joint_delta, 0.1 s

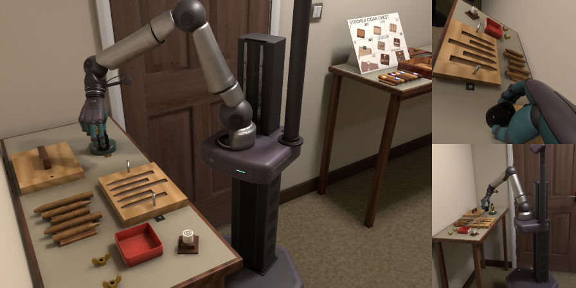R joints 53 24 -5 94 41 72 -112, 390 -294 95, 0 0 -100, 79 62 0, 34, tips 15 22 124, 24 71 125, 6 71 125, -10 43 56, -22 42 50. Torso joints 609. Base. Camera 1079 676 674, -71 -53 -47, -59 80 -1

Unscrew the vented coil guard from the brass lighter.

R492512503564543398501485t502521494i498488497m500490497r500500500l501500500 B500500500
